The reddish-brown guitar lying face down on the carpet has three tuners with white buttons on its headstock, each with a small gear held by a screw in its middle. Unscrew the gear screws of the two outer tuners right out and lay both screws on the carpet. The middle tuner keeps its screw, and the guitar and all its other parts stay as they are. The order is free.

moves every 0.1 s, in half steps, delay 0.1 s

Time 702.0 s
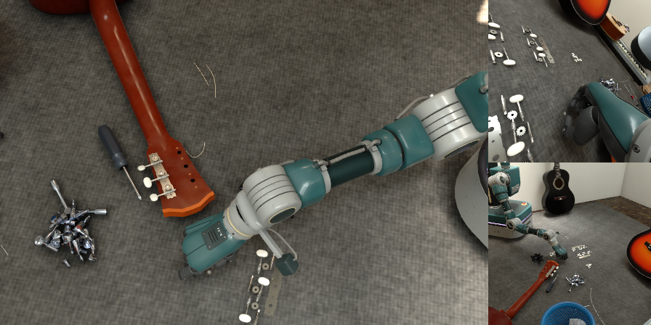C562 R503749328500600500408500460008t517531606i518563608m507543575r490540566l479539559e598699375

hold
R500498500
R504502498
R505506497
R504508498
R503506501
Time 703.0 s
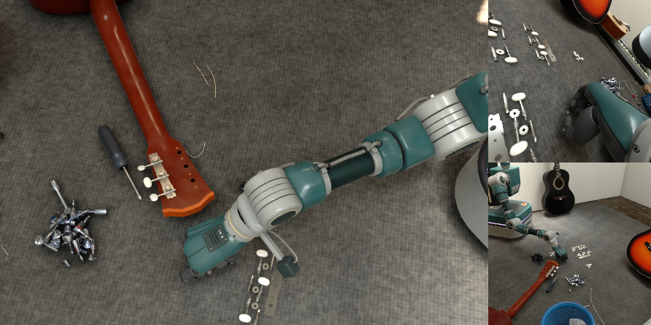C562 R503751327500600500408500460008t517531606i518563608m507543575r490540566l479539559e599699374

R500504500
R500504500
R500502500
R500502500
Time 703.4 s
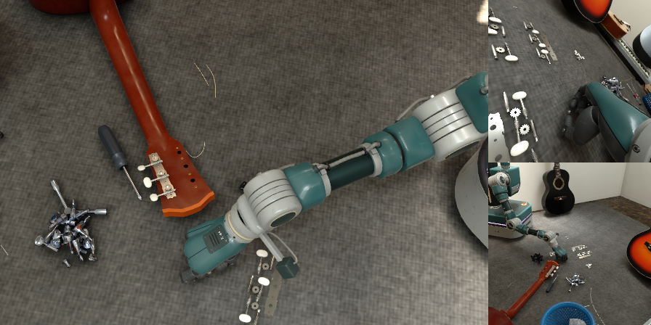C562 R503752327500600500408500460008t517531606i518563608m507543575r490540566l479539559e599699374

R500504500
hold
R500498500
Ri499501501
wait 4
Rt500503500i500497501
Rt500505500i500496500
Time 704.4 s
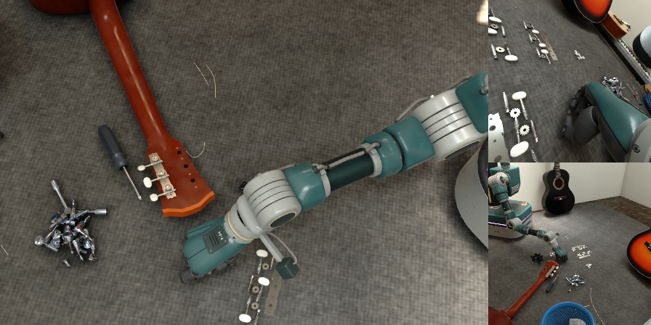C562 R503752327500600500408500460007t517531606i518563608m507543575r490540566l479539559e598699374

R503500501i500495500
R503500501i501495500
Ri500495500
Rt500501500i500495500
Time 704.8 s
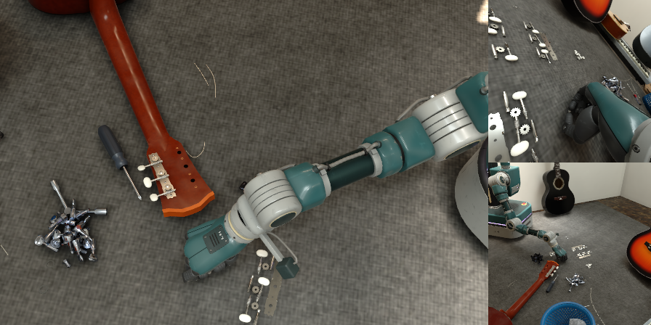C562 R503752327500600500408500460000t517536606i518557608m507543575r490540566l479539559e599699374

Rt500502500i500495500
Rt500503500i500495500
Rt500503500i500496500
Rt500499500i500499500
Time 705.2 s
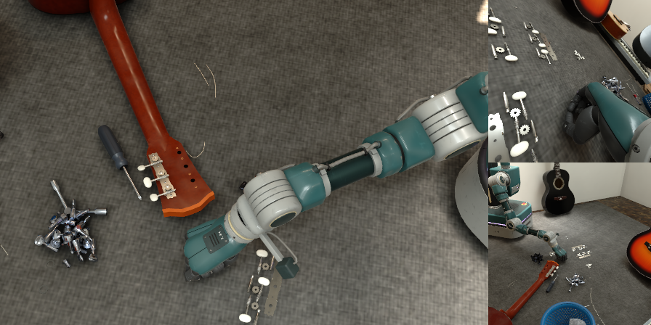C562 R503752327500600500408500460000t517537607i519553609m507543575r490540566l479539559e599699374

Rt501501498i501497498m500500499r500500499
Rt501503497i501496497m500500497r500500497l500500497
hold
Rt500504498m500500497r500500497
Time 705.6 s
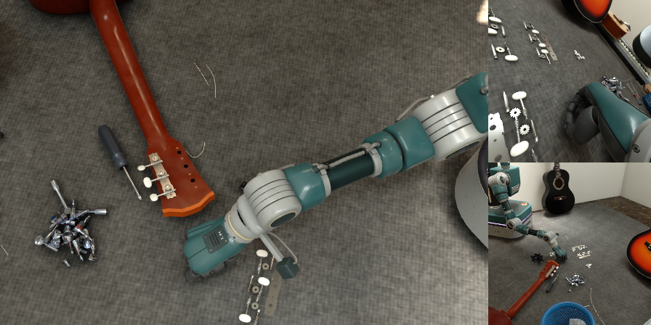C562 R503752327500600500408500460000t518536606i519553608m507543572r490540563l479539557e599699374

Rm500500497r500500497l501501498
R500500500i501496498m500500497l501501498
Rm500500497r500500497l501501498
R500498500m500500497l500500498
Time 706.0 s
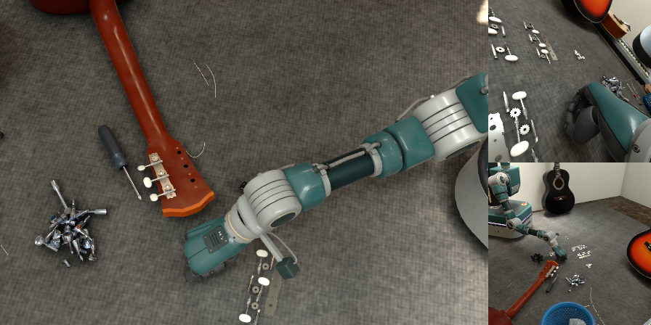C562 R503752327500600500408500460000t518536606i520553608m507543569r490540561l479540555e599699374

R500496500
R500492500i500496498m500500497r500501498l500501498
R500486500
R500482500
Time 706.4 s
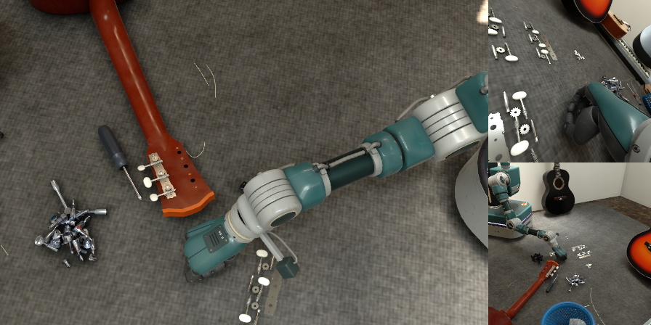C562 R503751327500600500408500460000t517536606i519553608m507543565r490541558l479541552e599700374

Rm500501499r499501499
hold
hold
hold
R488498507
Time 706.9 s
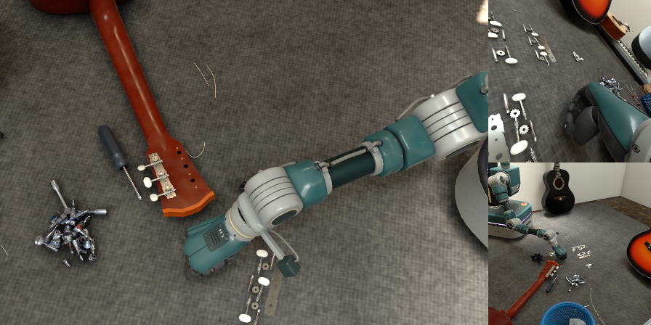C562 R503750327500600500408500460000t517536606i519553608m507544564r490541557l479541552e599700375

R474498516
R468500521
R471502518
R483506511
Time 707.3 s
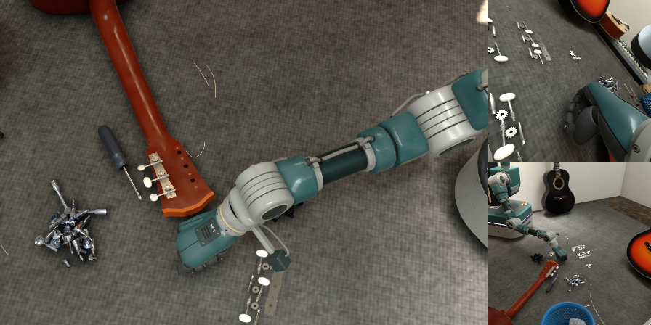C562 R498750330500600500408500460000t517536606i519553608m507544564r490541557l479541552e594697375

R493506504
hold
hold
hold
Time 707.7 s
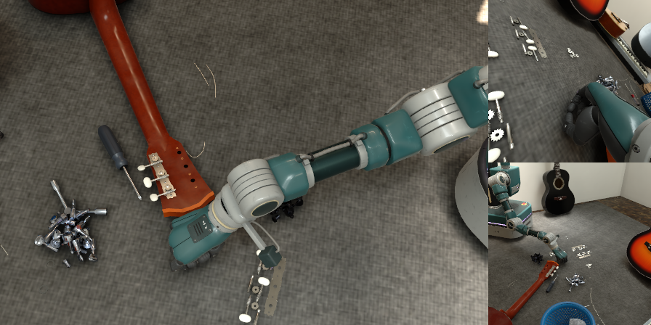C562 R497751331500600500408500460000t517536606i519553608m507544564r490541557l479541552e593696375

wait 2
R500502500
hold
R500502500
R500502500
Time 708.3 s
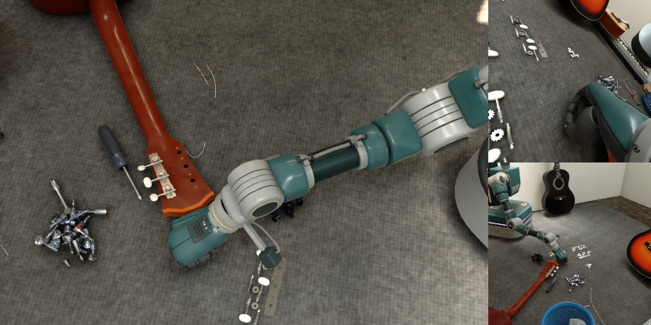C562 R497752331500600500408500460000t517536606i519553608m507544564r490541557l479541552e593696375

R503504501
R500498500
hold
R500498500
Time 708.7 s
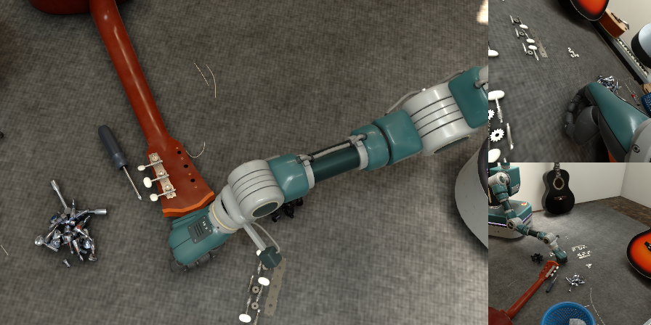C562 R497752331500600500408500460000t517536606i519553608m507544564r490541557l479541552e593696375

hold
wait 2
Rt501503499i501497499r500501500
Rt500501500i500499500r500501500
Rt500499500i500501500r500499500
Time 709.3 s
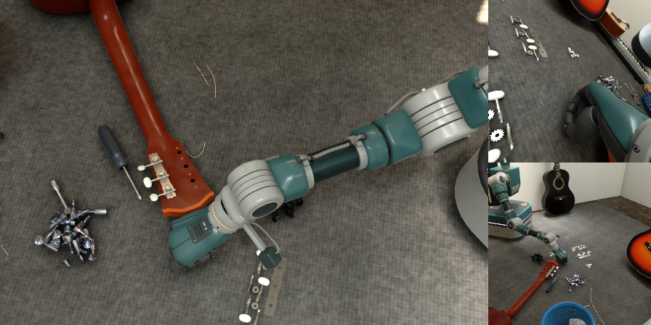C562 R497752331500600500408500460000t518536606i519553608m507544564r490542557l479541552e593696375

Rt500498500i500502500r500499500
Rt500497500i500503500
Rt500495501i499508500m500500502r500500502l500499502
Rt500497500
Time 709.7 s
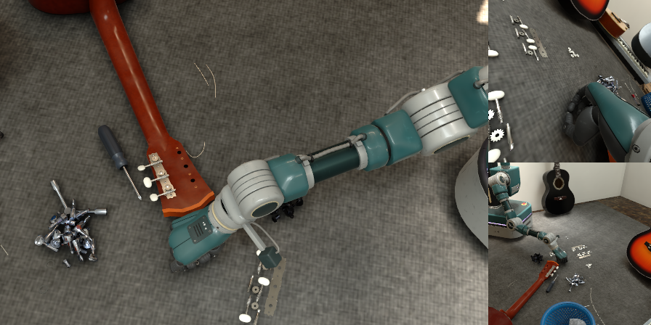C562 R497752331500600500408500460000t518534606i519555608m507544564r490541558l479541552e593696375

Rt500499500i499505500
hold
R503492501t500501500
R503484501
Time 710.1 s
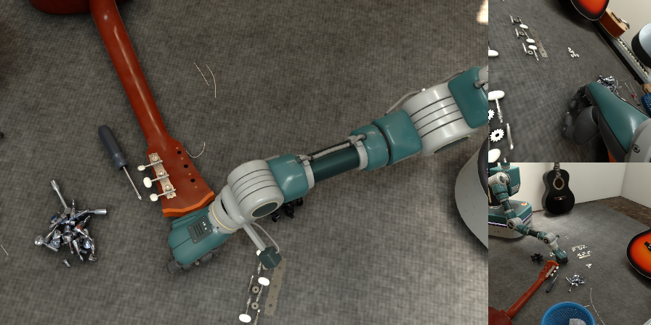C562 R497752331500600500408500460005t517532607i518561608m507544566r490541560l478540554e594697375

R500472500m500499503r500500502l500500502
R497466499m500499505r500499503
R500476500m499500506r500498503l500500503
Rm499500505r500499503
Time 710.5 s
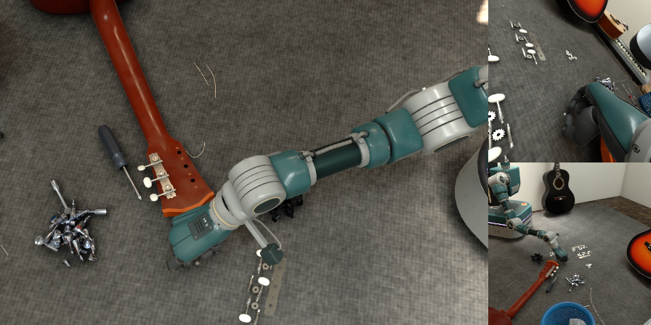C562 R497747331500600500408500460004t517533607i518561608m507543570r490540562l478540556e594697376

Rm500500502
Rm500500502r500500502l500500501
R499496498r500500502l500500501
R498490501
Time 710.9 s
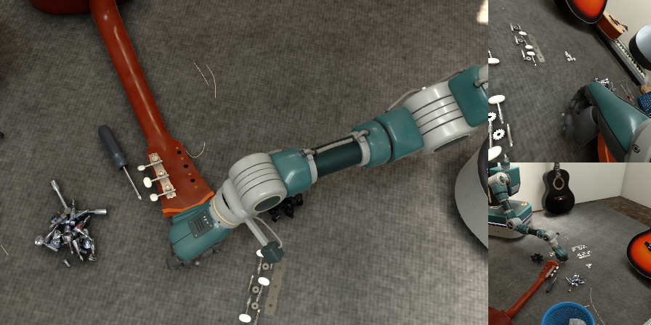C562 R497747331500600500408500460004t517533607i518561608m506543574r490539565l478540558e594697376

R497482504r500501501
R496472509l501499502
R496462514
R491456525497500499500l501499501
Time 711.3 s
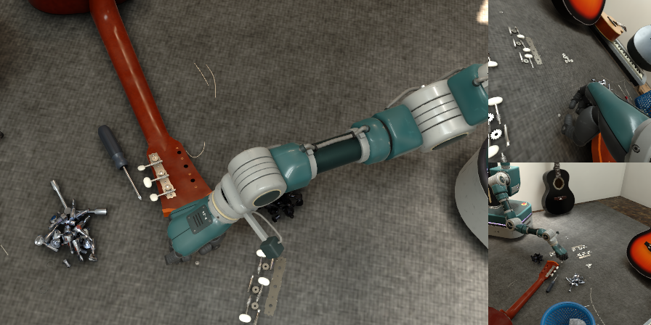C562 R496741333500600500408500460005t517533607i518561608m506543574r490540566l479540559e593696377

R486456537496500497500
R479460550494500497500
R473464560492500497500
R468474573489500497500
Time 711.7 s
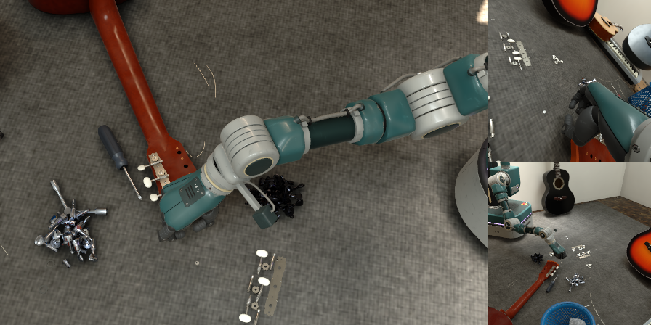C562 R492733342502600496408500460005t517533607i518561608m506543574r490540566l479539559e590694383

R467486579488500495500
R468496576488500495500
R469502566489500497500
R476506553492500497500
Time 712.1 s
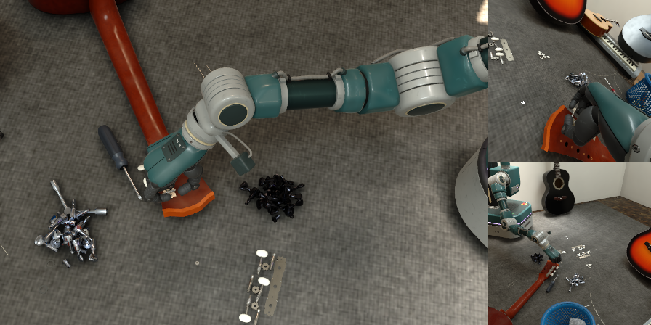C562 R485732357505599487408500460005t517533607i518561608m506543574r490540566l479539559e585689390

R483508541494500497500
R491510525
R495510512
R497508504
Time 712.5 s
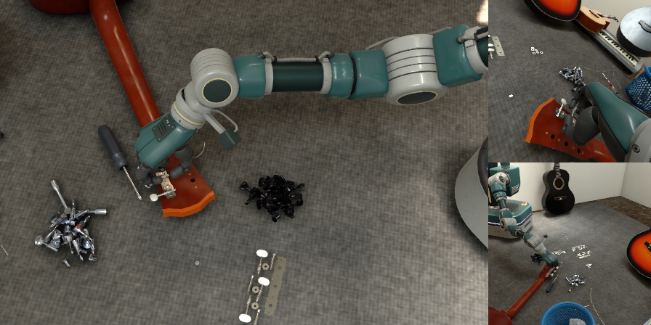C562 R483735363507599485408500460005t517533607i518561608m506543574r490540566l479539559e582687392

R498506501
hold
hold
hold
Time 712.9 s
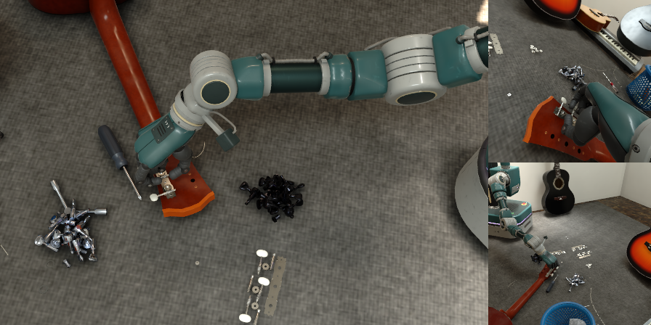C562 R483736363507599485408500460005t517533607i518561608m506543574r490540566l479539559e582687391

R505504497t500502500i500498500
R507510496t500502499i500497499m500500499
R505512497t500502500i500498500m500500501
R502508499t500501499i500498499m500501500
R502506499t500503498i500497498m500500498r500500497l500500498
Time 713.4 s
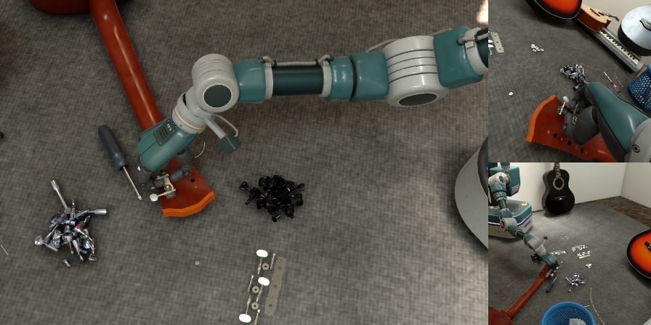C562 R483738363507599485408500460002t518535606i518559608m506543574r490540566l479539559e583688391

Rt500499500i500499500m500501500r500500501l500499500
R502500499t500501500i500498500m500500499r500500499l500500499
Rt500499501i500501501m500500502r500500502l500500501
Rt500500501
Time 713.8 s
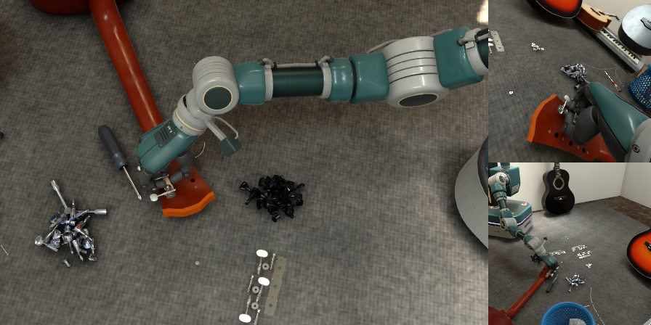C562 R484739362507599485408500460000t518535606i519558608m506543574r490540566l479539559e583688391

Rr500500501
hold
R500500500
hold
R502500499
R502500499
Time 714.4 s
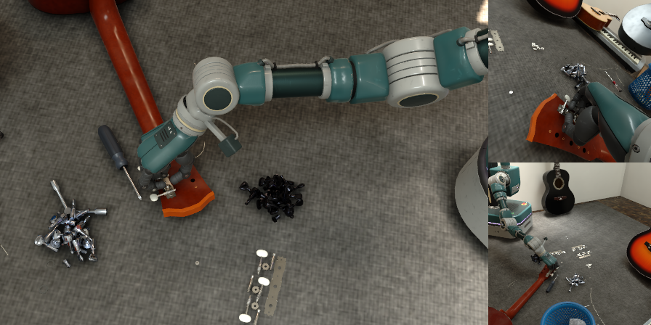C562 R484739362507599485408500460001t518535606i519558608m506543574r490540566l479539559e583688391

R502502499
R500502500
R499502498
hold
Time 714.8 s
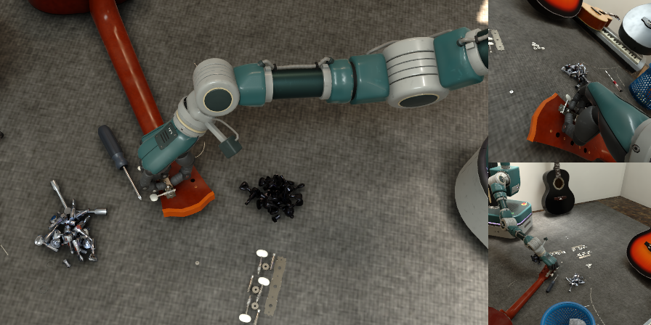C562 R484740362507599485408500460001t518535606i519558608m506543574r490540566l479539559e583688391

R502500499
R502500499
R502502499
R500502500
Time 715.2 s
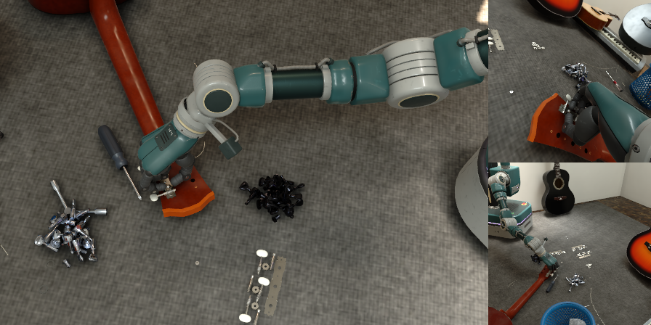C562 R484740362507599485408500460001t518535606i519558607m506543574r490540566l479539559e583688391

R500498500
Ri499501501
hold
hold
hold
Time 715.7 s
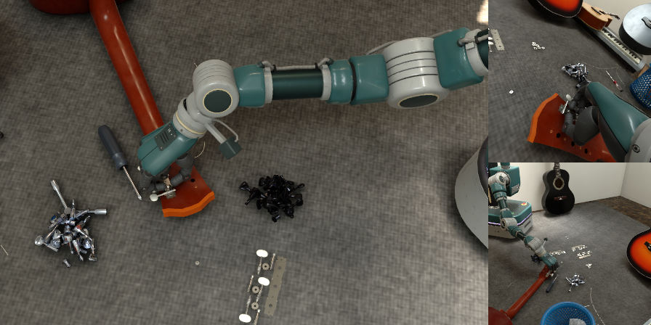C562 R484740362507599485408500460001t518535607i518558607m506543574r490540566l479539559e583688391

hold
R500496500498502501500i499501501
R497494499
hold
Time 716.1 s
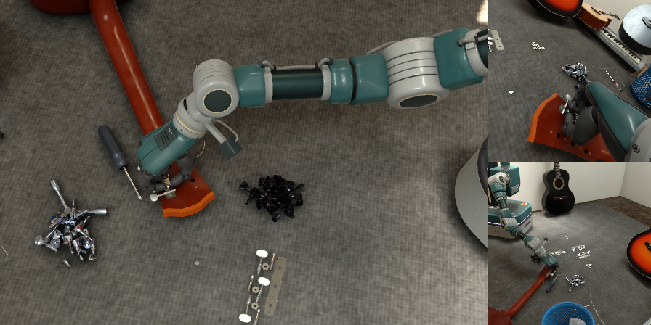C562 R484740362507598484408500461001t518535607i518559608m506543574r490540566l479539559e583688391

Ri500500499
hold
Rt500504500i501494500
Ri501495500
hold
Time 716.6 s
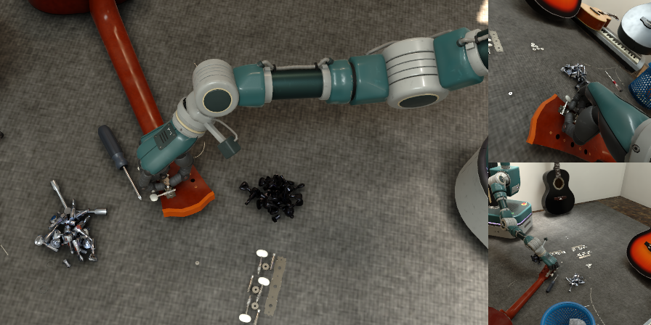C562 R483739362506598484408500461000t518538607i519556608m506543574r490540566l479539559e583688391

Rt500497500i500499500
Rt500500498i500497498m500500499r500500499
Rt500502498i500496498m500500497r500500497l501500497
hold
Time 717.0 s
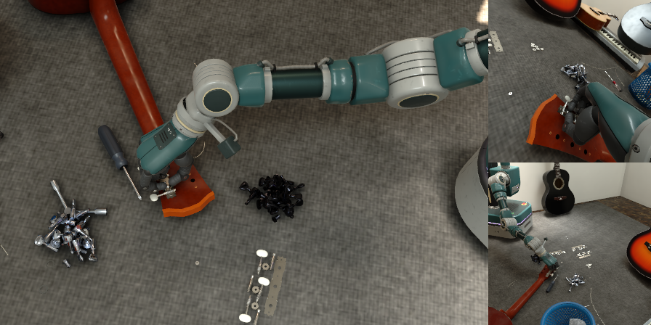C562 R483739362506598484408500461000t518538605i519554608m506543573r490540565l479539559e583688391

Ri501496498m500500497r500500497
Rm500500497r500500497l500500498
Rt501502499m500500497r500500497l500500498
Rm500500497r500500497l500500498
R502498499m500500497r500501497l500501498
